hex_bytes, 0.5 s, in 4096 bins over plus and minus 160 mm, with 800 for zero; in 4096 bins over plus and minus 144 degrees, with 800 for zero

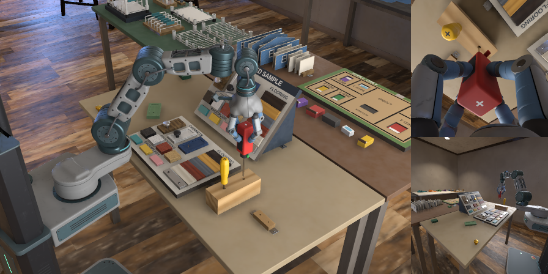R 121 876 1244, 3 100 0, 82 -2 57, 35, tips 0 -27 156, 27 0 156, 0 27 157, -27 0 156. Base. Camera 1137, -1 58 82, 100 1 0

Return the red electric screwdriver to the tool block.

8007FC8BF7FB7FC807DF8800800800800800800800800800800800800800800800
